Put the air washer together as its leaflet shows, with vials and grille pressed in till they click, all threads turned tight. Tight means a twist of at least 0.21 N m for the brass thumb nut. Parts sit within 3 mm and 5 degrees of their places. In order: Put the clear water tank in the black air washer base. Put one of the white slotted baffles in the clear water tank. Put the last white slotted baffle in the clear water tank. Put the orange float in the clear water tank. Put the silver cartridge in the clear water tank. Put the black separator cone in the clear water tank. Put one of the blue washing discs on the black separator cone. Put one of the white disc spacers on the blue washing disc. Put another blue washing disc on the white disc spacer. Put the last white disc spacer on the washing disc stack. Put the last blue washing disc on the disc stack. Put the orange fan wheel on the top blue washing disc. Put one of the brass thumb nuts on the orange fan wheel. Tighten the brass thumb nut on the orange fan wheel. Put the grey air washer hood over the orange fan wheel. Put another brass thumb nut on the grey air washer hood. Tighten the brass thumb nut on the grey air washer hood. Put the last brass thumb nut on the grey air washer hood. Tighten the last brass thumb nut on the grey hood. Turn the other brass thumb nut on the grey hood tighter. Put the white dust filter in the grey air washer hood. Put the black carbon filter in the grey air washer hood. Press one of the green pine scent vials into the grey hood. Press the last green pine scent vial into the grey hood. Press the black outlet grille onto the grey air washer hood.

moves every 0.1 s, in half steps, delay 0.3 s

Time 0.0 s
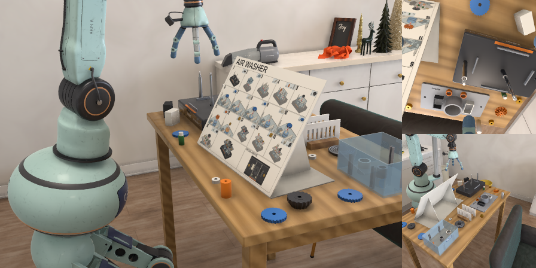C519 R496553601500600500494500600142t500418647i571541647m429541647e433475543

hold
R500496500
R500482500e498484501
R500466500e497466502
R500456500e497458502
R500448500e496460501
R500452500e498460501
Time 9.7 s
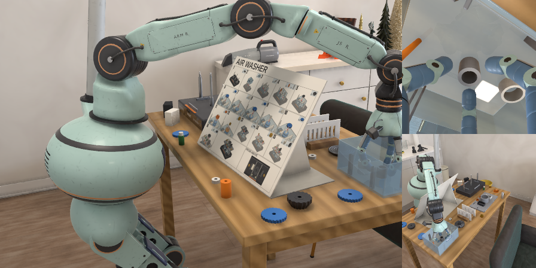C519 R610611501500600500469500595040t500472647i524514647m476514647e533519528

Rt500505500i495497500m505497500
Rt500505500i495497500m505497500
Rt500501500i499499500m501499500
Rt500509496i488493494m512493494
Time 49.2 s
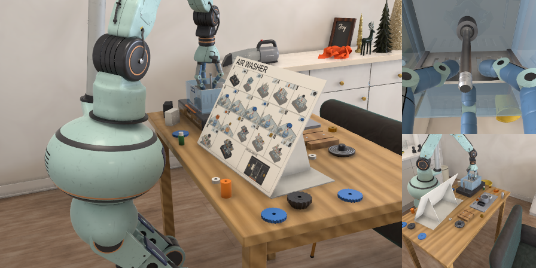C519 R504589651497600506403496523027t500479646i518511646m481511647e478465591

R501402482500502500500
R503404463498506501500
R502424436498512501500
R505448412498516501500
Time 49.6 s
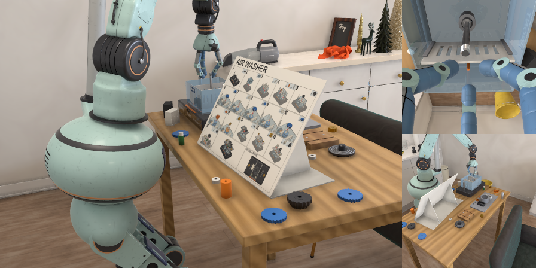C519 R504576650497600506403496522027t500479646i518511646m481511647e474460584

R504472395498518501500
R503494390497520502500
R505510389497520502500
R506520394496518501500
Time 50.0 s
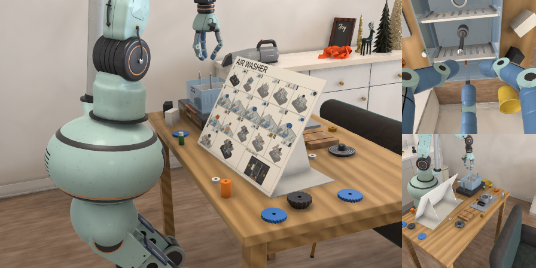C519 R505559637498600506405496530027t500479646i518511646m481511647e467453568

R506526391496520501500
R505528392496520501500
R505530392496520498500
R505532392496518498500
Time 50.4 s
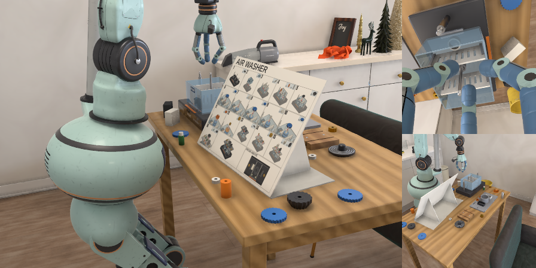C519 R506560614497600506410495544027t500479646i518511646m481511647e458450555

R505532392496518501500
R506530394496520501500
R506530394494520499500
R505532392494520499500
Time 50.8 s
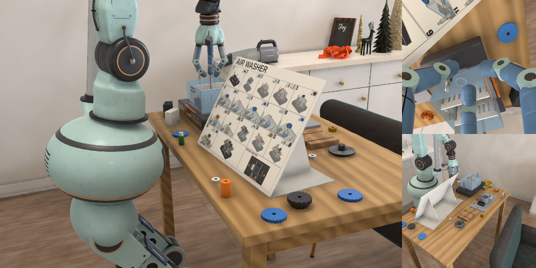C519 R507567587498600505418495558027t500479646i518511646m481511647e449449550

R505532392496518498500
R506530391496518498500
R508530390494520499500
R506532391496520501500
